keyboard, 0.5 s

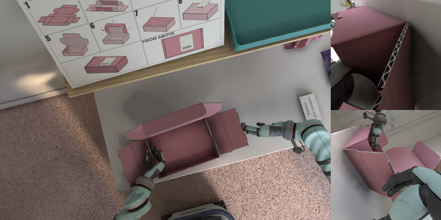R 304 1109 48, -41 85 32, -91 -39 -15, 53, tips 13 7 104, 18 72 105, 4 72 105. L -51 1148 -41, -30 52 80, -94 0 -35, 0, tips 8 -31 104, 17 -41 105, 4 -42 105. Base. Camera 1184, 0 100 9, 100 0 0

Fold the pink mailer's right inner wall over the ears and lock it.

R> a62 r19 s17 j5
